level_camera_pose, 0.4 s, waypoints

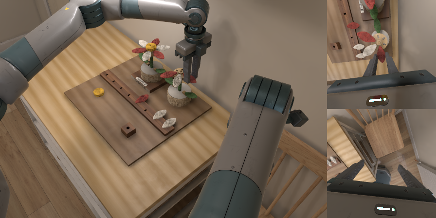R 161 584 312, 0 100 0, 8 0 -100, 128. L 101 698 793, 0 100 0, 74 0 67, 30. Base. Camera 862, 0 74 67, 100 0 0
R540646328500600500508500400128 L525674448500600500574500567030 B500500500

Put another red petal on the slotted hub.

L525675448500600500574500567040
